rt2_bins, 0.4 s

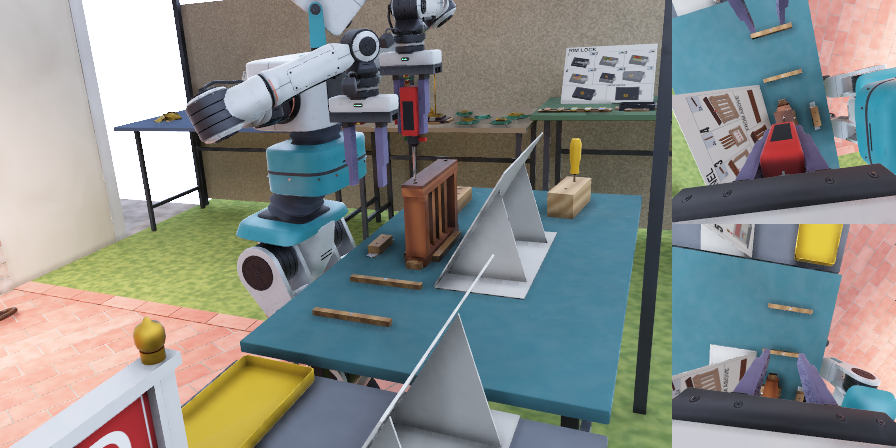R 346 -311 264, 0 0 -100, -100 -5 0, 50. L 355 -95 329, 0 0 -100, -100 6 0, 42. Base. Camera 912 -1405 577, -48 82 -31, 87 49 -8

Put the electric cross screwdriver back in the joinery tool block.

0 128 128 128 128 128 128 155 128 128 133 128 128 134 192 128 128 128
